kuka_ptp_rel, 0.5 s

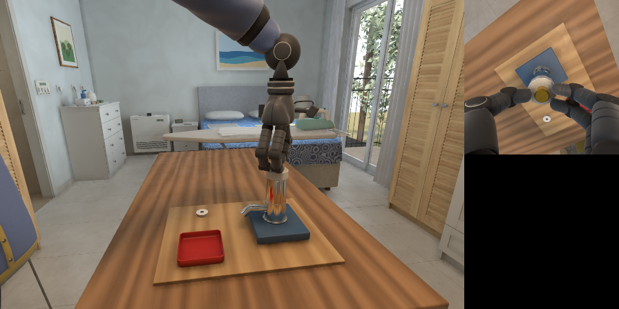R joints 134 0 -129 78 -61 50 -74, 837 90 995, 0 1 -100, -50 -86 0, 32, tips 0 -28 159, 15 26 160, -15 26 160. Torso joints 450. Base. Camera 699 -468 1197, 5 96 -28, 100 -5 -1

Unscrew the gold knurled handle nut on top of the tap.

PTP_REL {A1 -4.19, A2 2.13, A3 7.67, A4 -2.18, A5 -10.20, A6 -5.05, A7 45.77}
GRIP(32.2)
